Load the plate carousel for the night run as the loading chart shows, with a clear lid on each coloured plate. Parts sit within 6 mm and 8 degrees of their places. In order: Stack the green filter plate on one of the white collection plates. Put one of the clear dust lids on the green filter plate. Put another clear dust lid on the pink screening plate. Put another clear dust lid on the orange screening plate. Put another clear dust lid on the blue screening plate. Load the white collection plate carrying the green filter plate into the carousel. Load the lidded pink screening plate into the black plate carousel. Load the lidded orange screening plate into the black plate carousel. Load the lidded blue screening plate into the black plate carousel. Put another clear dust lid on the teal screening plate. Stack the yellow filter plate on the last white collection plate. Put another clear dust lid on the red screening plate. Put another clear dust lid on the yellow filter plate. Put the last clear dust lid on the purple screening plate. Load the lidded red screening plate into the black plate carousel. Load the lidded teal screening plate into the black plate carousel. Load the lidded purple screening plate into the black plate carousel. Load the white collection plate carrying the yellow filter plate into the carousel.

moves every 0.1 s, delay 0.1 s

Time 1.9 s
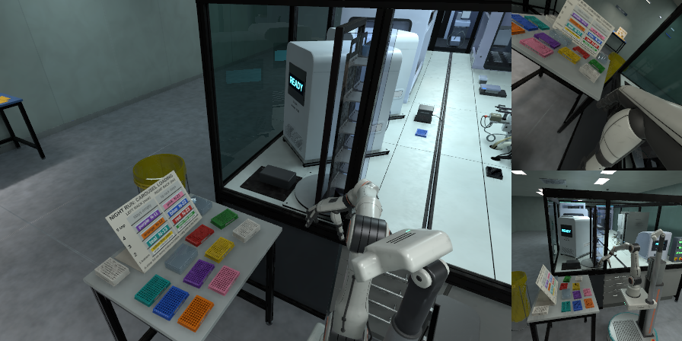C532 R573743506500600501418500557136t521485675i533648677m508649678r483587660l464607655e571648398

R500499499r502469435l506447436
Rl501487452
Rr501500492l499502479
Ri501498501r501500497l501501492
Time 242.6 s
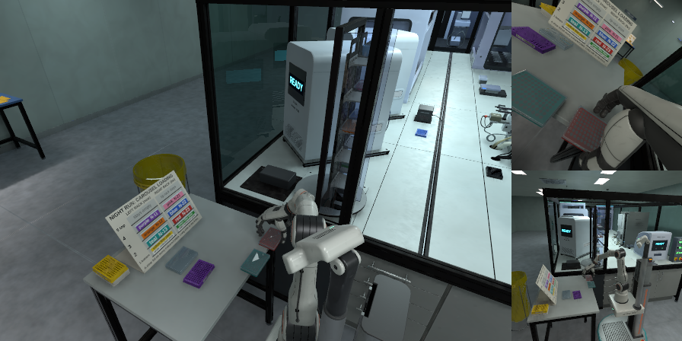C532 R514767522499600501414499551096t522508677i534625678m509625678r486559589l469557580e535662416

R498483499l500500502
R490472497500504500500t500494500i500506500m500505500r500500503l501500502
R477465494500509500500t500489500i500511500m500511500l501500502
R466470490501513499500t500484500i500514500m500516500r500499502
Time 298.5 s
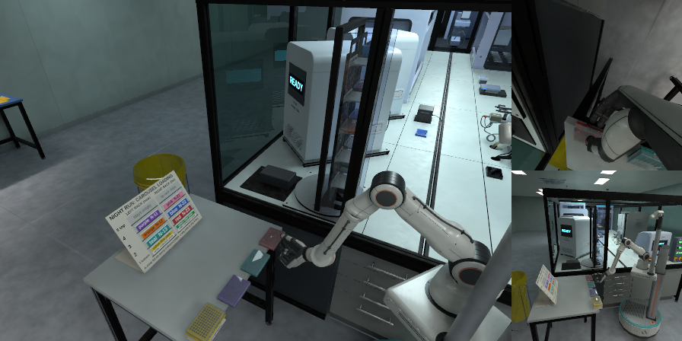C532 R526772518439500579500600500031t522541676i533593678m509594677r486557593l470556584e602645446

R495499504l500500501
hold
Ri500501500
R501499499
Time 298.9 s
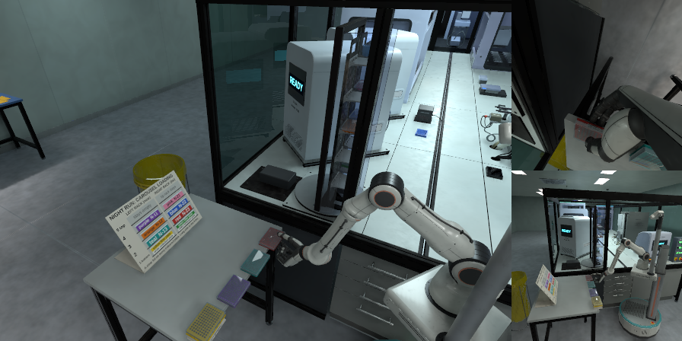C532 R524772519439500579500600500034t522539677i534594678m509594678r486557594l470556585e601646446

Rt500505500i500493500m500495500
Ri500494500
Ri500493500m500494500
Rt500504500i500493500m500494500
Ri500493500m500494500
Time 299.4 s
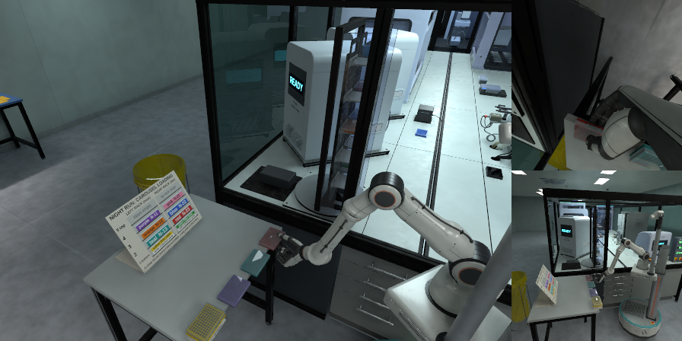C532 R524772519439500579500600500022t522544677i534587679m509588678r486557594l470556585e601646446

Rt499504500i499496499m500494499
Rt499504500i499500499m500494499
Rt500499500m500495500
Rt500503499i500497499m500499499r500500499
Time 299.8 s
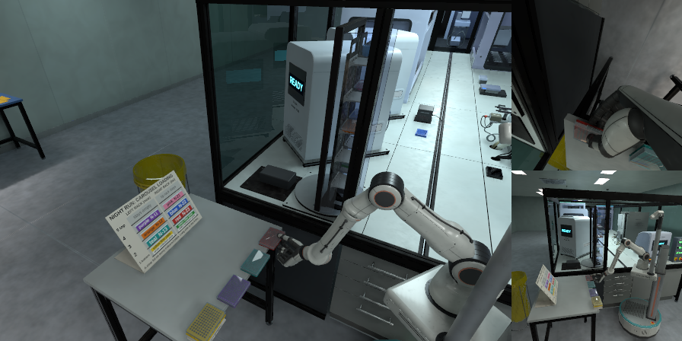C532 R524772519439500579500600500014t521547677i533583678m509582678r486557594l470556585e601646446

Rt501512496i499493498m500496497r500501497l500500497
Rt502522493i498489497m499492495r500500496l501500496
Rt503527491i498487496m499488495r500500496l501501496
Rr500500496l501501496
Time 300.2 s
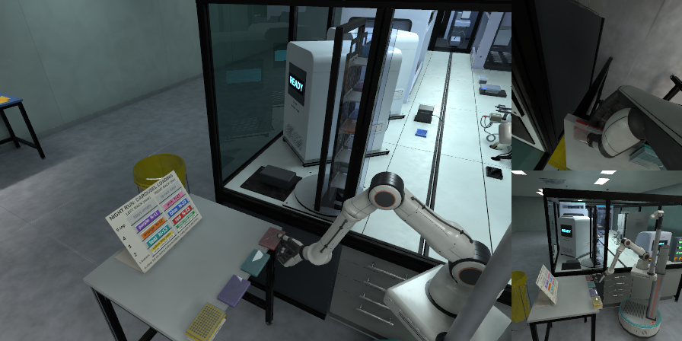C532 R524772519439500579500600500011t521549676i533581678m509582677r486557591l470556582e601646446

Ri498486495r500500496l501501496
Rm499488494r500501496
Rr500501496l500501497
hold
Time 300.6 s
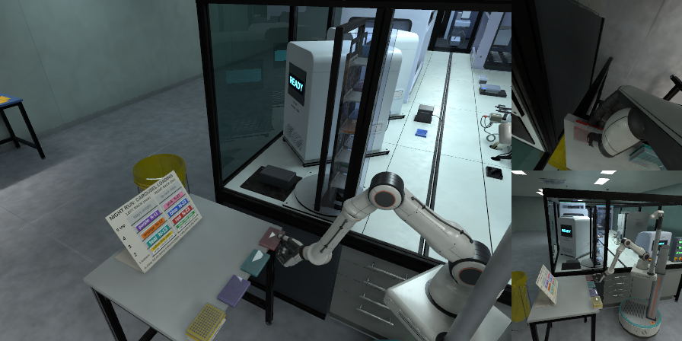C532 R524772519439500579500600500010t521549676i534580678m508581677r486558585l470557577e601646446

Rr499501496l500501497
hold
R502494499r499501497l500501497
R503486498
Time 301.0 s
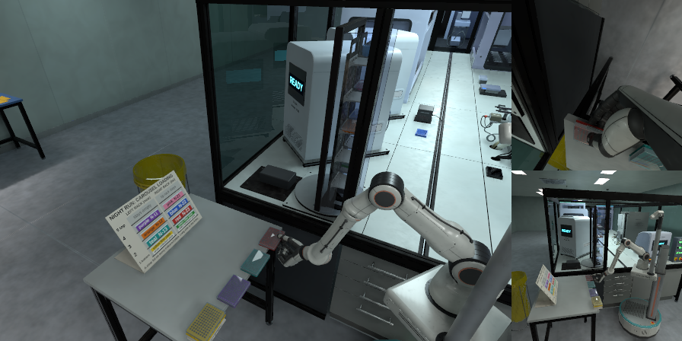C532 R524771519439500579500600500010t521549676i534580678m508581677r486559581l469558573e602645446

R509477496500501500500r500502498l500501499
R517471492500504500500
R528467487500508500500
R538466483501512500500
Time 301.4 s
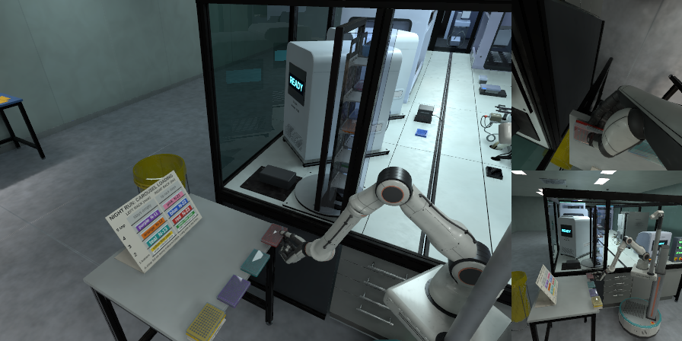C532 R530762517441501581500600499010t521549676i534580678m508581677r486560580l469559572e609635441

R544468481501514500500
R547471480501516500500
R548473480501517500500
R548475480501518500500
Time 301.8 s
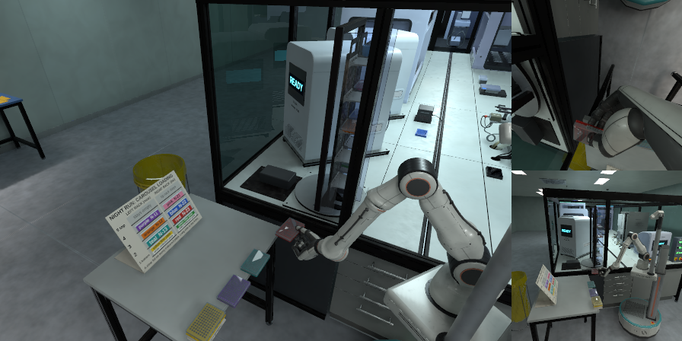C532 R550748509459501591501600499010t521549676i534580678m508581677r486560580l469559572e620623431

R548477480502518501500
R548477479502518501500
R548476479501518500500
R548476479501519500500
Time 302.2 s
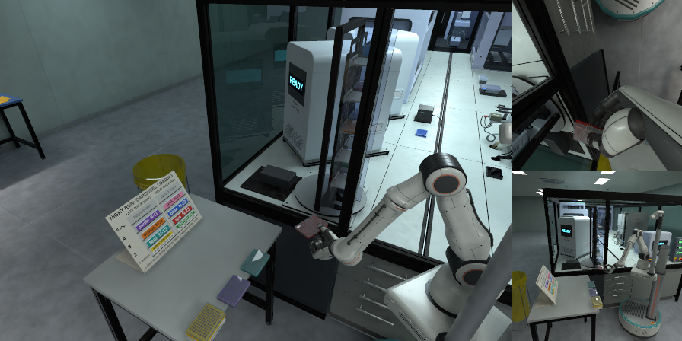C532 R572738500482501598501600499010t521549676i534580678m508581677r486560580l469559572e631615423

R549477480501520501500
R549477482501520501500
R549475484502521500500
R549475488502521499500
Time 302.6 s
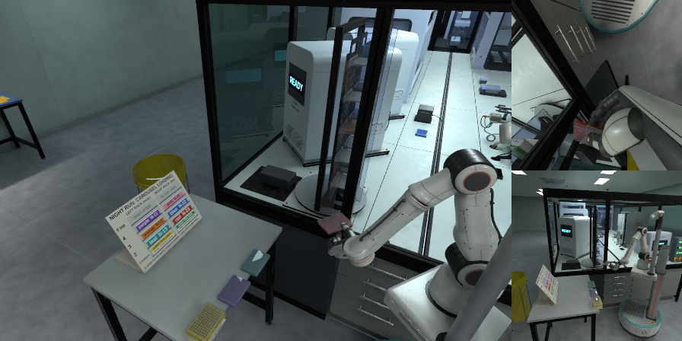C532 R594728492508501600500600499010t521549676i534580678m508581677r486560580l469559572e645610419

R548474494501521499500
R549472500501522500500
R548472508501521500500
R547472517501519499500t504525491i497486494m500489495r499501499
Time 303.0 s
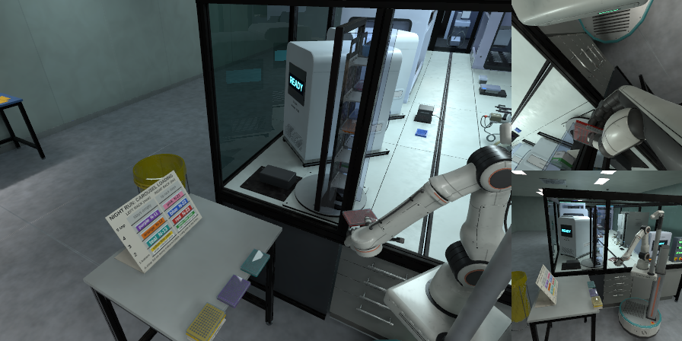C532 R617717490537501593500600499010t521549676i534580678m508581677r486560580l469559572e659607417

R544475528501515499500
R538479538502509500500
R532483545501503500500
R527487550501498500500
